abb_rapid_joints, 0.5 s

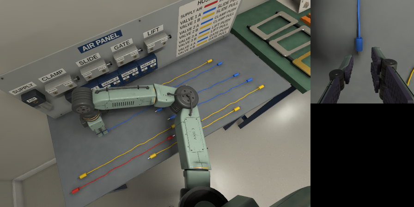R joints 30 91 -71 105 99 -99 -17, 672 209 77, -1 17 -99, -100 -5 0, 28. Torso joints 607. Base. Camera 338 38 753, 42 -15 -89, -48 -88 -8
MoveAbsJ [30.5,90.8,-70.8,104.5,98.9,-98.9,-16.9], vmax, fine, tool0;
g_MoveTo 28.4;
Set_torso [606.9];
Set_base [0.0,0.0,0.0];

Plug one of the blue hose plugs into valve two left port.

MoveAbsJ [33.8,87.2,-75.0,106.5,95.0,-95.8,-19.5], vmax, fine, tool0;
Set_torso [604.2];
